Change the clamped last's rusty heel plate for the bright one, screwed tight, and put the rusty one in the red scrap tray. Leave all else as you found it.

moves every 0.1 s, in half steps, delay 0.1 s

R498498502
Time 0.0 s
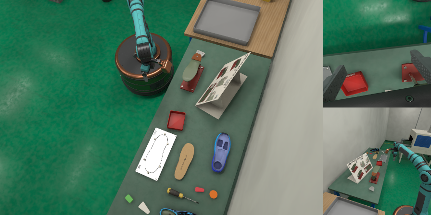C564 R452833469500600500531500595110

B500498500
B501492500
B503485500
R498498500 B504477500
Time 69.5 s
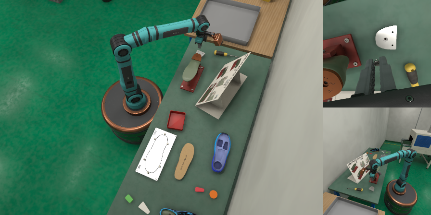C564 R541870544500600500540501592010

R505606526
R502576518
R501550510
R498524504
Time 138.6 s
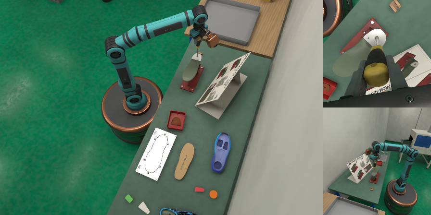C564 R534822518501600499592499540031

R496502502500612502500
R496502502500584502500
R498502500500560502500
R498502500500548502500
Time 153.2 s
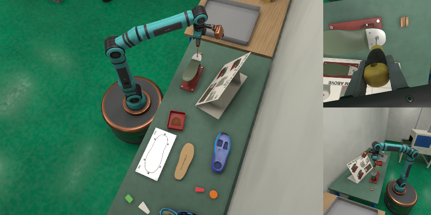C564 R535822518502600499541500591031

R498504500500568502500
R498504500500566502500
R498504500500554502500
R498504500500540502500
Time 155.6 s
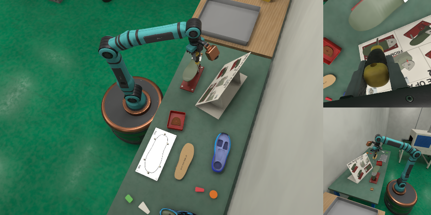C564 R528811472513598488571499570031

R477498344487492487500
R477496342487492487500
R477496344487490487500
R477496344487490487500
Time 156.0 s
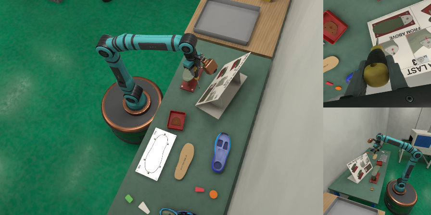C564 R525811444521596483567499574031

R477498344487490487500
R477498344487492487500
R477498344487492487500
R477496344487492487500
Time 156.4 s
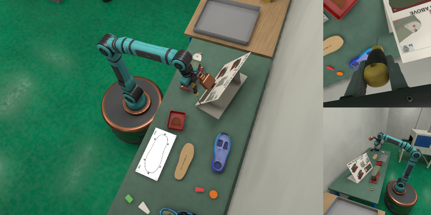C564 R521811416530593478563499578031

R477496344487492487500
R477496344488492485500
R477496344488490485500
R477496344488490485500
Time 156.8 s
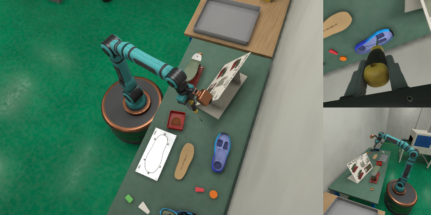C564 R518810388539588474558499581031

R477498346489492487500
R477500348489492487500
R478510352491492489500
R478522354493492489500
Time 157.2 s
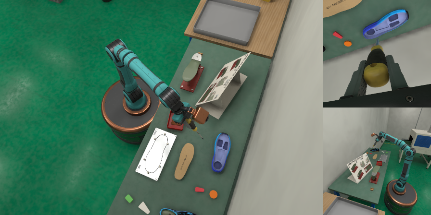C564 R514811361547583471553499585031

R479540359495492492500
R479554365495492494500
R480568369496492498500
R478576374498492498500
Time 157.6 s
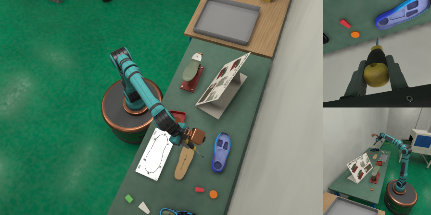C564 R511820336551581472548500587031

R478580376500492500500
R478582376500492500500
R478580376498494500500
R478580376498494498500
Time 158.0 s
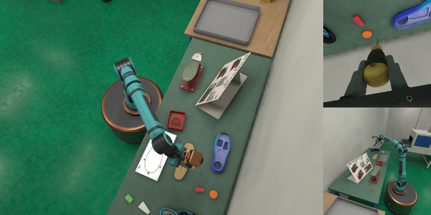C564 R507835313553581475544499590031

R479578378498494498500
R481578379500492500500
R482570391500494500500
R484558409500494500500
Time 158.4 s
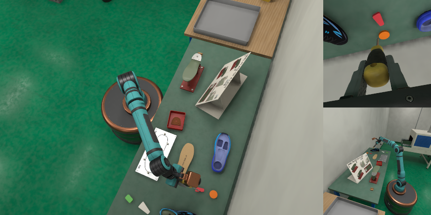C564 R504850291554581477540499592031

R487540435
R491524459
R496510480
hold
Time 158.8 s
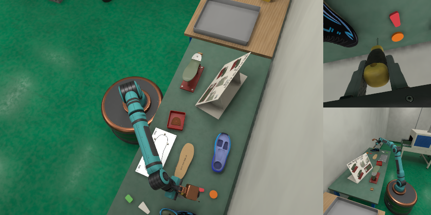C564 R503856282554581478539499592031

R498498500
hold
hold
hold
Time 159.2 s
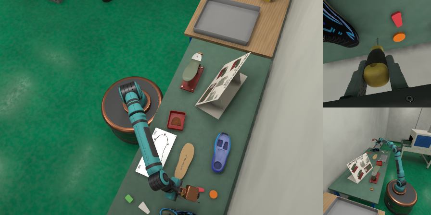C564 R503856281554581478539499592031

hold
R501494506
R501494508
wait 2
R498496502500498500500
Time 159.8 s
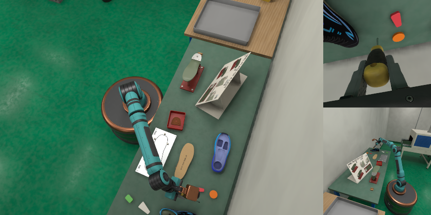C564 R503856282554581478539500592031

hold
R498496502500498500505
R498500502498500498500
R496506502
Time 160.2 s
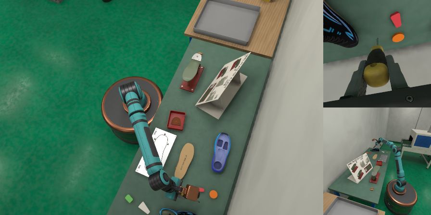C564 R503856282554581478538499593031

R494518503
R492530503
R487542505
R477552511
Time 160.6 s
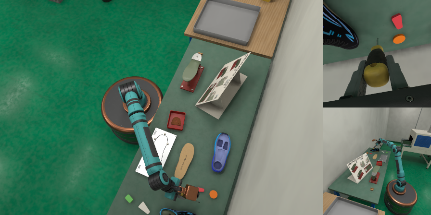C564 R502861282555581477538500592032

R466556516500500502500
R456560519
R452564521
R452568521
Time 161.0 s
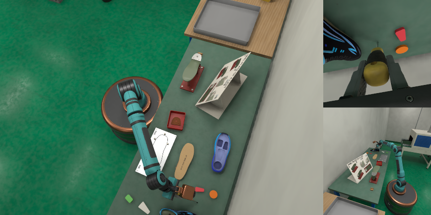C564 R496871284555581477538500592032

R456570521
R460572518
R468570516502500504500
R475566513
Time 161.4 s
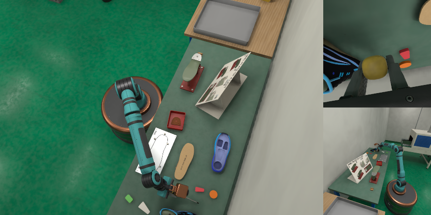C564 R489884287555581477538500592032

R483556510
R487544507
R492530505
R494518503500500502515
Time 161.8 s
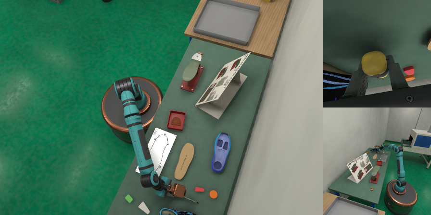C564 R486894288554581478538500592032

R496510502500500502506
hold
hold
hold
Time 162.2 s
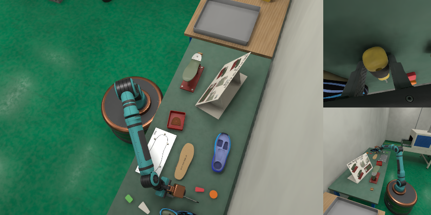C564 R485897289553582478538500592038

hold
hold
R498492502500500500508
R496484502500500500514
R492468505
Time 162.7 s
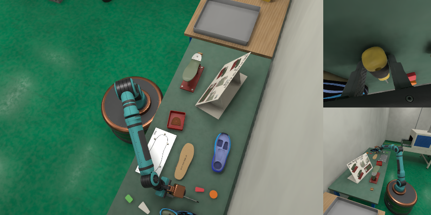C564 R485896289553582478538500592051

R490456505
R489452507
R491456507498500498505
R491444507
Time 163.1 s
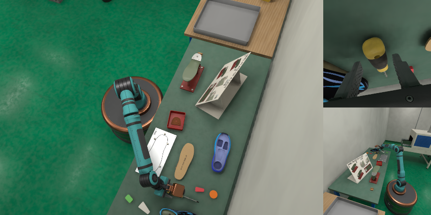C564 R484890289553582478538500592057

R489426505500500500510
R485402508
R483388510500500500509
R483388510
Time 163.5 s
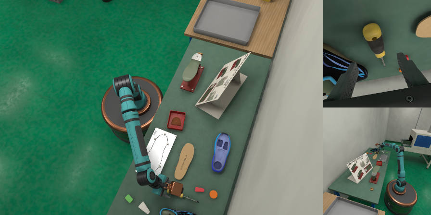C564 R482877290553582478538500592075

R485400510500500500504
R490428505
R492452503
R496472502
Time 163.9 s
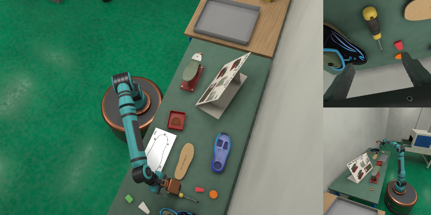C564 R479861291553582478538500592080

hold
hold
hold
hold
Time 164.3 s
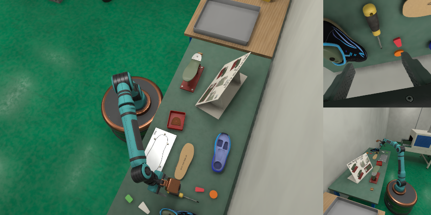C564 R479859291553582478538500592080

hold
hold
hold
hold
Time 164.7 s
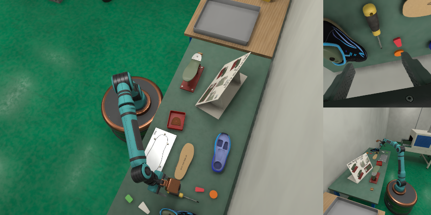C564 R479859291553582478538500592080

hold
hold
hold
hold
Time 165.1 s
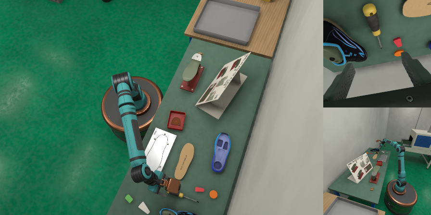C564 R479859291553582478538500592080

done
